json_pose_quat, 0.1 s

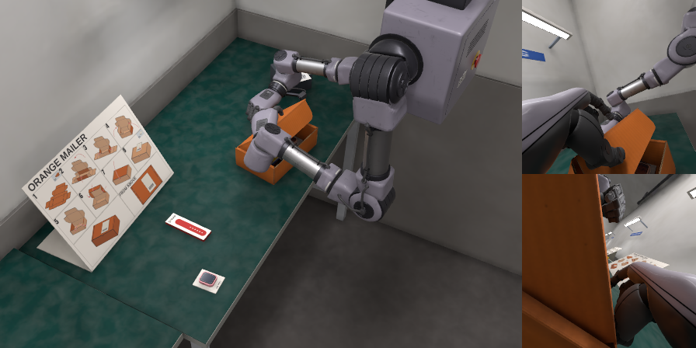R 512 -30 823, 4 50 -86, 7 86 50, 45, tips 15 6 124, 24 87 125, 5 43 74, -11 40 66, -27 38 59. L 388 39 958, 9 -72 -69, -55 54 -63, 31, tips 17 -15 124, 23 -79 126, 5 -43 74, -11 -40 66, -27 -38 59. Base. Camera -312 1203 2112, 39 -59 -71, -84 -55 0
{"right": {"position": [0.512, -0.030, 0.823], "rotation": [0.010, 0.039, 0.965, 0.260], "gripper": 0.045, "thumb": [0.015, 0.006, 0.124], "index": [0.024, 0.087, 0.125], "middle": [0.005, 0.043, 0.074], "ring": [-0.011, 0.040, 0.066], "little": [-0.027, 0.038, 0.059]}, "left": {"position": [0.388, 0.039, 0.958], "rotation": [0.076, 0.283, -0.875, 0.386], "gripper": 0.031, "thumb": [0.017, -0.015, 0.124], "index": [0.023, -0.079, 0.126], "middle": [0.005, -0.043, 0.074], "ring": [-0.011, -0.040, 0.066], "little": [-0.027, -0.038, 0.059]}, "base": [0.000, 0.000, 0.000]}

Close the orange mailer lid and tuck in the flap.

{"right": {"rotation": [0.010, 0.038, 0.965, 0.260], "thumb": [0.015, 0.005, 0.124], "index": [0.024, 0.087, 0.126], "middle": [0.005, 0.044, 0.074], "ring": [-0.012, 0.041, 0.065]}, "left": {"position": [0.391, 0.038, 0.938], "rotation": [0.076, 0.282, -0.875, 0.387], "gripper": 0.033, "thumb": [0.014, -0.013, 0.124], "index": [0.023, -0.078, 0.126], "ring": [-0.012, -0.041, 0.066]}}
